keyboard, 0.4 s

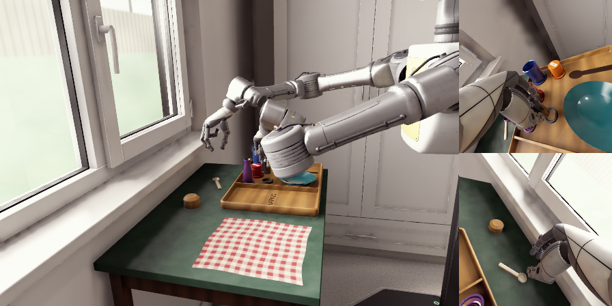R -65 339 1224, 0 100 0, -98 0 -21, 25, tips 15 30 134, 26 71 135, 6 71 135, -11 43 72. L 121 403 1197, 0 100 0, 24 0 -97, 20, tips 15 -32 134, 26 -69 135, 6 -68 136, -11 -47 60. Base. Camera 1242, -1 29 96, 100 5 0

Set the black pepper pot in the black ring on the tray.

L> d3 f17 w4 x15 thumb -1 0 0
